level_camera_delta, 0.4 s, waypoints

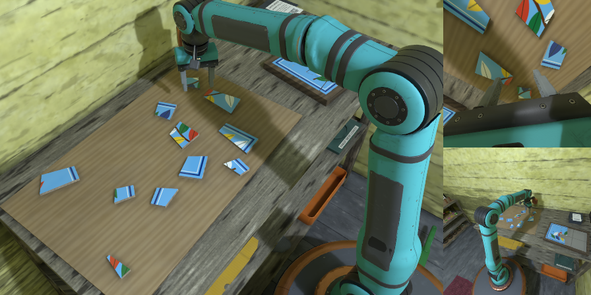R -65 763 895, 0 100 0, -97 0 -23, 66. Camera 856, 0 76 65, 100 0 0

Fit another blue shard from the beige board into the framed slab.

R399537467500548500500
